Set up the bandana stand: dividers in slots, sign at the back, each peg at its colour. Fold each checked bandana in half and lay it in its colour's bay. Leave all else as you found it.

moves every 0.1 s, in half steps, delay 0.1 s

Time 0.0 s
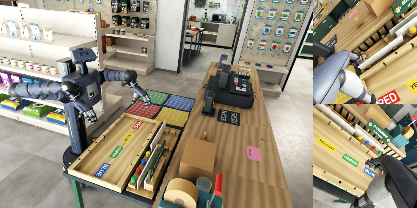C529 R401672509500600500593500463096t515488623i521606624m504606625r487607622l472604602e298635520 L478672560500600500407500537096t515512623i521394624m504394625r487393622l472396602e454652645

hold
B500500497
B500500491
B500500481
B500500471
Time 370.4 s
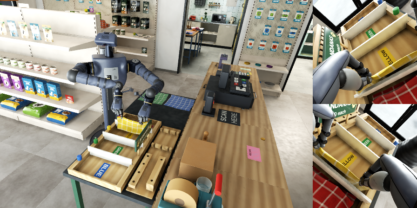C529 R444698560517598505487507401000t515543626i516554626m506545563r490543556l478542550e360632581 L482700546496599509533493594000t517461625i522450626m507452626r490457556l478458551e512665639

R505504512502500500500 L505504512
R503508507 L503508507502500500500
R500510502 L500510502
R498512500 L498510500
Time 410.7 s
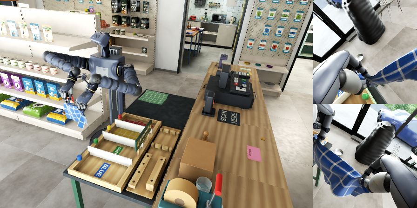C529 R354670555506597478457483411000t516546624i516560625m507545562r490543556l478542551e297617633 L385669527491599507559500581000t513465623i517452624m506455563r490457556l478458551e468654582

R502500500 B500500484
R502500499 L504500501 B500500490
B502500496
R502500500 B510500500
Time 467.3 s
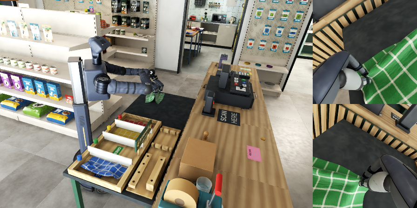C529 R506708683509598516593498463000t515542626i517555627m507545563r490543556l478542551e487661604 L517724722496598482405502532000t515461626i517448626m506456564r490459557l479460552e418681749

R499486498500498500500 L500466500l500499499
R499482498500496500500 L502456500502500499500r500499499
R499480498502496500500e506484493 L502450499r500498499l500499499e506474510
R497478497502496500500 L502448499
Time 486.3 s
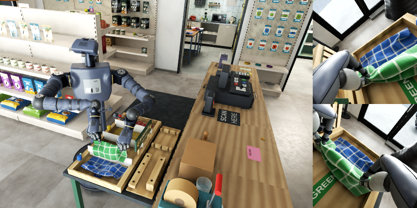C529 R420702494521598497486500401000t514543625i517554626m507545563r490543556l478542551e333649513 L457703476497600502533500594000t508459624i518451625m506455563r490457556l478458551e494670571

hold
hold
hold
hold
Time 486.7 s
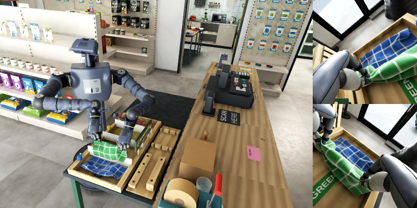C529 R420702494521598497486500401000t514543625i517554626m507545563r490543556l478542551e333650513 L457703476497600502533500594000t508459624i518451625m506455563r490457556l478458551e494670571

hold
L500500500498500500500
hold
hold
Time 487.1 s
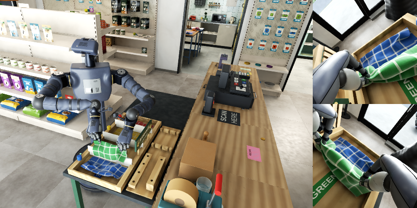C529 R420702494521598497486500401000t514543625i517554626m507545563r490543556l478542551e333650513 L457703476497600501533500594000t508459624i518451625m506455563r490457556l478458551e494670571

R500502502 L501502502
R501504504 L501504504
R503506507 L502504509
R504510509 L504506511
R505512514501500502500 L505510514
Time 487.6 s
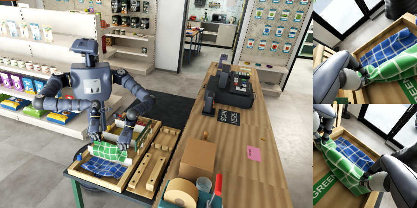C529 R420703495521598497486500401000t514543625i517554626m507545563r490543556l478542551e333650513 L457703477497600501533500594000t508459624i518451625m506455563r490457556l478458551e494671572

R505514515 L505512515500500498500
R505514514 L507512516
R505516514 L505510515
R505514514 L505510514
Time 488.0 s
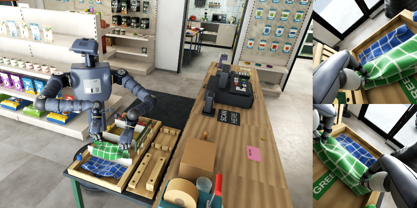C529 R421706498520598498487500401000t514543625i517554626m507545563r490543556l478542551e335652513 L459706480498600501533500594000t508459624i518451625m506455563r490457556l478458551e496672575

R504512511500500502500 L504508511
R502508509 L504506509
hold
R501502502 L500502502
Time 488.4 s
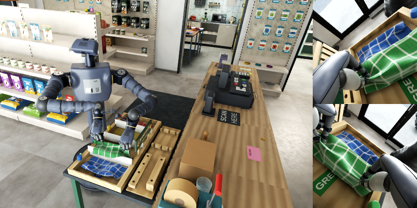C529 R422709500519598497486500401000t514543625i517554626m507545563r490543556l478542551e337653513 L459708482498600501533500594000t508459624i518451625m506455563r490457556l478458551e498673577

hold
hold
hold
L500498500499500498500
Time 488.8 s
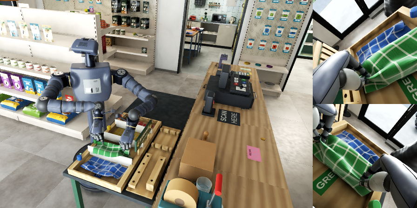C529 R422709500519598497487500401000t514543625i517554626m507545563r490543556l478542551e337653513 L459708482498600501533500594000t508459624i518451625m506455563r490457556l478458551e498673578

hold
R500500502 L500500502
R500502502 L500504502
R503506505e502498500 L501508502
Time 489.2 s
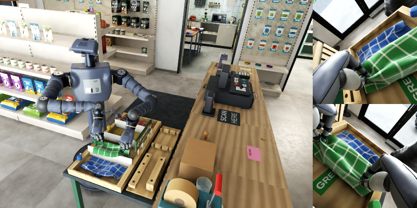C529 R422709500519598497486500401000t514543625i517554626m507545563r490543556l478542551e337653513 L459708482499600500533500594000t508459624i518451625m506455563r490457556l478458551e498673578

R504510509e504500501 L501510502
R505514512500498500500e506506501 L501514504
R505518514e506510501 L501518504500500498500
R505518514500498502500e510510502 L501518504
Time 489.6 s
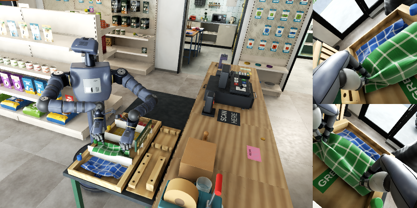C529 R423711502519598498487500401000t514543625i517554626m507545563r490543556l478542551e338654514 L460710483499600500533500594000t508459624i518451625m506455563r490457556l478458551e498674579

R507516514e514504501 L501516504
R507516514501498502500e512508503 L501518506498500500500
R505516514e510508502 L501518504
R504514511500498502500e508506502 L501514504
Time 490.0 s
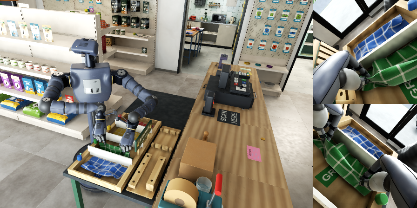C529 R424715505518598498488500401000t514543625i517554626m507545563r490543556l478542551e341656514 L460714484500600500533500594000t508459624i518451625m506455563r490457556l478458551e498676580

R504514511 L499516504
R504508507 L500510502
R503508505 L499508504
R501504502 L500504502
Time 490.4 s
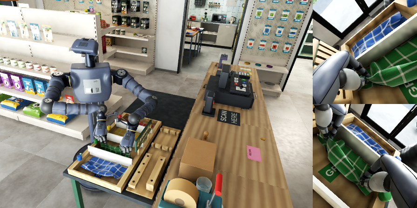C529 R425718507517599498489500401000t514543625i517554626m507545563r490543556l478542551e342657515 L460717485500600500533500594000t508459624i518451625m506455563r490457556l478458551e499677581

hold
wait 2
Lt508479492i503519491m500500501r500500501l500500501
Lt508492497i501506497m500501505r500501502l501502504
Lt507506500i498490500m500502508r500501505l501502506
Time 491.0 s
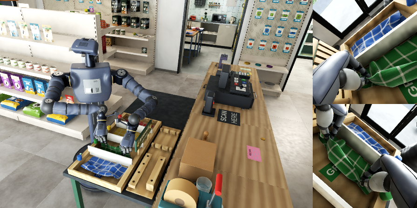C529 R426718507517599498489500401000t514543625i517554626m507545563r490543556l478542551e343658515 L460718485500600500533500594000t508459624i518451625m506455563r490457556l478458551e499677581

Lt507511500i497485500m500500506r500502505l501502506
Lt508513500i497483500m500500506l500501504
Lt502508500i498490500m500501503r500500502l500501503
Lt500503500i499497500m500500503r500500502l500500502
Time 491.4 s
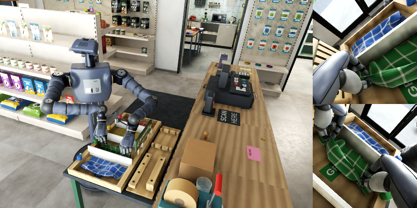C529 R426718507517599498489500401000t514543625i517554626m507545563r490543556l478542551e343658515 L460718485500600500533500594006t515468624i515438625m507456571r490459562l479461557e499677581

Li500501501r500500502
L500500502r500500502
R500500502 L501500502r500500502
L501500502
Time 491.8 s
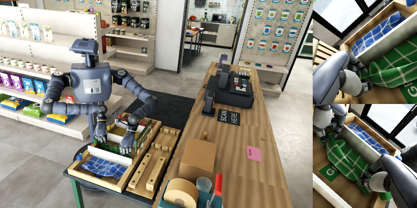C529 R426718507517599498489500401000t514543625i517554626m507545563r490543556l478542551e343658515 L460718485500600500533500594011t515471624i515435626m507456574r490459564l478461559e499677581

L501498504r500501501
R501502502 L501498506r500501501
L503500507
R500502502 L504500509
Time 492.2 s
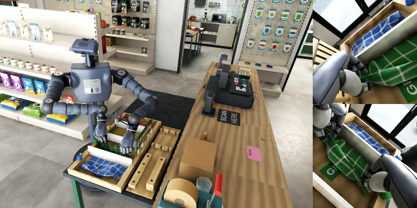C529 R426718508517599498489500401000t514543625i517554626m507545563r490543556l478542551e343658515 L460717486500600500533500594010t515471624i515436626m507456574r490460566l478461559e499677582

R500502502 L504498509
L504498511
R501500504 L505500512
R501502504 L507502514
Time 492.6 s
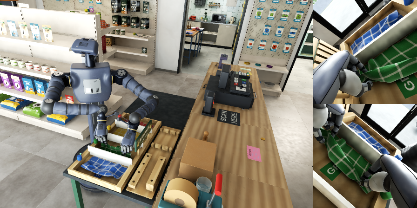C529 R426719508517599498489500401000t514543625i517554626m507545563r490543556l478542551e343658515 L461717488500600500533500594010t515471624i515436626m507456574r490460566l478461559e500677584

L507502516
R501502502 L507502516
L507504514
L505504514
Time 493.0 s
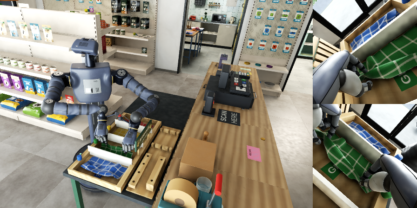C529 R426719509517599498489500401000t514543625i517554626m507545563r490543556l478542551e343658515 L463718491500600500533501594010t515471624i515436626m507456574r490460566l478461559e502677587

R500500502 L507504514
L505504514
R500502502 L504506511
L504506509
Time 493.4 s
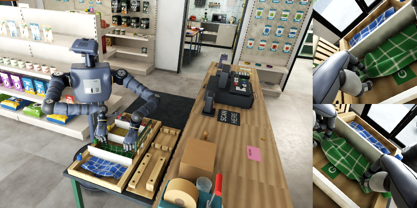C529 R426719509517599498489500401000t514543625i517554626m507545563r490543556l478542551e343658515 L464719494500600500533501594010t515471624i515436626m507456574r490460566l478461559e504678590

hold
L501500502
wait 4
R502500500t503523491i503477490m500500501r500500501
R502500500502500500500t502509496i501489495m500499505r499500503l501498502
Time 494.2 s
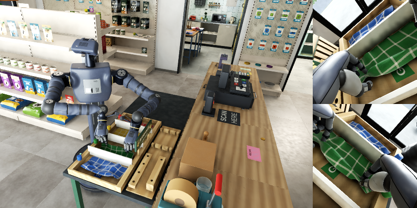C529 R426719509517599498489500401000t514543625i517554626m507545563r490543556l478542551e343659515 L464720495500600500533500594010t515471624i515436626m507456574r490460566l478461559e504678591

R501500502t501493499i498505499m500499509r500499505l500499504
R501500504504500499500t501487499i498509499m500501507r500498505l500498505
R503500505t502486499i499509499m500500503r500499504
R503500505504500499500t500491500m500500502l500500502
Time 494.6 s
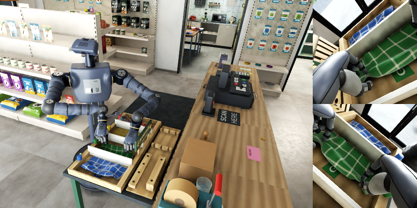C529 R426719510517599500489502401000t515538624i516557625m507544571r490542560l478540555e344659515 L464720495500600500533500594010t515471624i515436626m507456574r490460566l478461559e504678591

R503500505506500499500t500497500i500502500r500500502l501500502
R503500505508500500500m500500502r500500502
R504500507508500500500t500501500r500500502l501500502 L498496500
R504498509511498498500m500500501l500500502 L498490500
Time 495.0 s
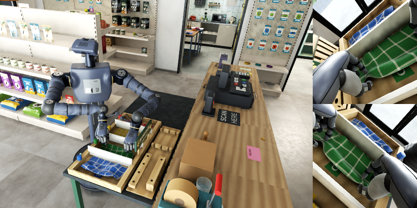C529 R427720511518598504489506401009t515529624i515564625m507544573r490542563l479539558e344659515 L464720495500600500533500594010t515471624i515436626m507456574r490460566l478461559e504678591

R503494507511498498500m500499501r500499501 L497478497
R501488504509500498500r500499501 L497470495
R501474502 L496462493
R498462500r500499501e495478497 L496458491502500500500
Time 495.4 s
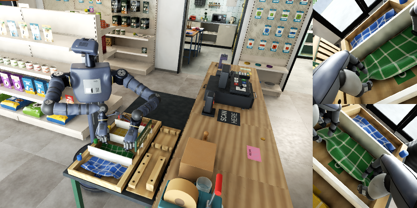C529 R428718512519598511490513401008t515530624i516564625m507543574r490541565l478539559e343660515 L464716494500600500533500594010t515471624i515436626m507456574r490460566l478461559e504676590

R497450497499500498500e495466495 L496456491
R497444497497500497500 L494456490500500502500e499480485
R499446496496500499500 L496462493
R499454496496500499500 L497464493
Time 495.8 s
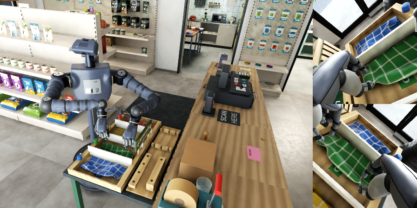C529 R427709512520597511490513401008t515530624i516564625m507543574r490540566l478539559e342653514 L463707492499600500533500594010t515471624i515436626m507456574r490460566l478461559e504673586

R498470500 L497478497
R499480498 L497484495
R500490498 L499494498502500500500
R500496500
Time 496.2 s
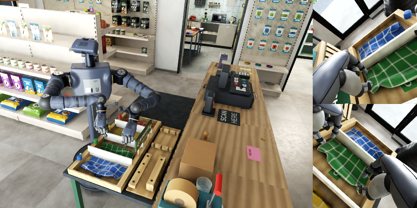C529 R427701511520597509490511401008t515530624i516564625m507543574r490540566l478539559e341649514 L462701491499600500533500594010t515471624i515436626m507456574r490460566l478461559e504671585

hold
hold
R496494499498502500500t500495500i499505500 L500492502t500504501i500496500
R492486500t500494500i499506500 L498486501500500502500i500495500
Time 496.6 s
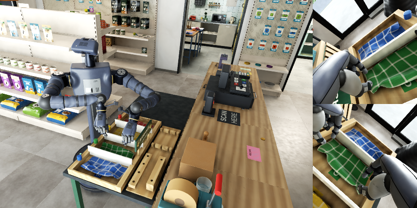C529 R427701511520597509490511401008t515530624i516564625m507543574r490540566l478539559e341649514 L462701491499600501533500594010t515471624i515436626m507456574r490460566l478461559e503670584

R485474503498502500500 L496474501t500504500
R479464503496502499500i500502500 L493464503501500502500
R472454504496502499500 L491452504501500504500
R468450505496502499500t500496500i500504500 L489448504501500504500t500503500i500497500
